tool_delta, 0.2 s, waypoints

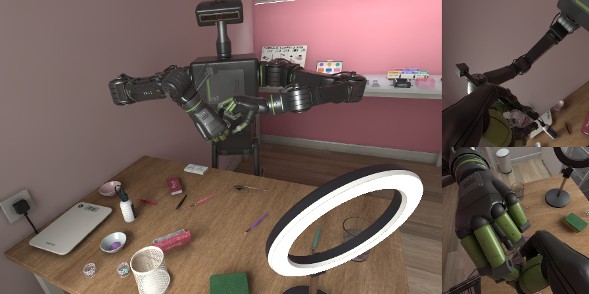R -18 336 767, 23 72 65, 54 46 -70, 3, tips 18 29 124, 18 48 123, 6 47 61, -10 44 56, -22 42 50. L -4 300 759, -70 72 1, 69 68 -26, 41, tips 15 -18 125, 24 -75 125, 7 -75 125, -10 -41 66, -21 -39 60. Base. Camera 621, -4 45 89, 100 8 0

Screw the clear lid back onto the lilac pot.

R501500501500500500497t501528490i504479488m501499501r500500500l500500500 L499499499500500501490t500495500i500505500m499505500r500500499l500500500 B500500500
